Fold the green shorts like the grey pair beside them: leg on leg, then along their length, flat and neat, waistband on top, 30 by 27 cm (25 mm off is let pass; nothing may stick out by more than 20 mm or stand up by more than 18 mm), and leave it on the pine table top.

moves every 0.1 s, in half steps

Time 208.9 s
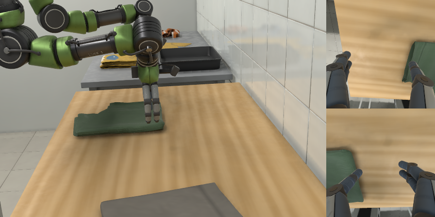C518 R485599543500600499510499400080t500451646i512546647m488549647e401547530 L478600666500600499505499400126t500575646i512426647m488426647e397542650

R505508532502510500500t500511500i500488500m500489500
R503508532502510500500t500512500i500488500m500489500
R503508534502510500500t500512500i500488500m500488500
R503510534500510500500t500512500i500488500m500488500
R505510534500510498500t500512500i500488500m500487500
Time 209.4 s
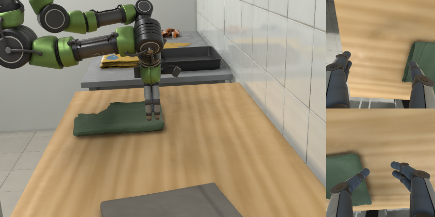C518 R487601550500600500503500400046t500468646i512529647m488532647e400547531 L478600666500600499505499400126t500575646i512426647m488426647e397542650

R505510534500510498500t500513500i500488500m500487500
R504510536500512500500t500513500i500489500m500487500
R504510536500512500500t500506500i500495500m500494500
R506510538500512500500t500505500i500496500m500494500
R506510536502512500500t500505498i500496499m500496498
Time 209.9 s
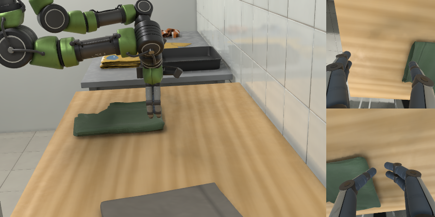C518 R488604557500600499495499400018t500482646i512517647m488518647e401547532 L478600666500600499505499400126t500575646i512426647m488426647e397542650

R504510536502512500500t500502500i500498500m500497500
R504510536502512500500m500498500
R504510536500510498500
R504510536500510498500
R503510534500510500500
